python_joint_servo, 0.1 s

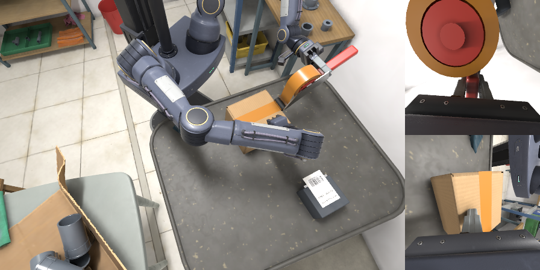R joints 11 83 61 43 -46 110 -30, 526 -57 151, -61 28 -74, -67 31 67, 0. L joints 39 44 27 116 -47 -54 45, 591 199 260, 91 -41 1, 22 46 -86, 22. Torso joints 490. Base. Camera 590 -448 867, -29 28 -91, 77 63 -5
right.servo_j([0.188, 1.447, 1.071, 0.743, -0.806, 1.919, -0.532])
right.gripper.move(0.000)
left.servo_j([0.685, 0.767, 0.469, 2.031, -0.827, -0.941, 0.778])
left.gripper.move(0.022)
torso.move(0.490)
base.move(0.000, 0.000, 0.000)

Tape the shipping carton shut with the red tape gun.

right.servo_j([0.190, 1.449, 1.072, 0.749, -0.807, 1.909, -0.530])
left.servo_j([0.678, 0.766, 0.464, 2.036, -0.829, -0.936, 0.755])
left.gripper.move(0.000)
torso.move(0.489)
